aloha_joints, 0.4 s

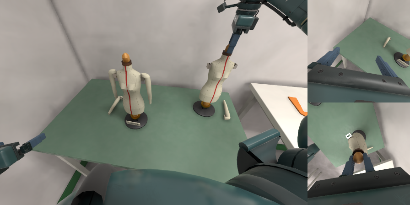R joints 116 63 -98 62 -86 108 -48, 479 -520 1102, 0 0 -100, 73 -68 0, 27. L joints -9 31 13 136 -149 71 10, 442 314 927, 82 -8 -57, -9 -100 1, 110. Torso joints 371. Base. Head -21 45. Camera 105 -29 1302, 66 -25 -71, -36 -93 0
[-0.164, 0.536, 0.229, 2.381, -2.604, 1.240, 0.181, 1.00, 2.020, 1.092, -1.715, 1.080, -1.509, 1.893, -0.834, 0.24, 0.371, 0.000, 0.000, 0.000, -0.366, 0.784]

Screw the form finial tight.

[-0.162, 0.536, 0.229, 2.381, -2.605, 1.242, 0.182, 1.00, 2.041, 1.092, -1.752, 1.078, -1.492, 1.879, 0.086, 0.15, 0.371, 0.000, 0.000, 0.000, -0.365, 0.784]
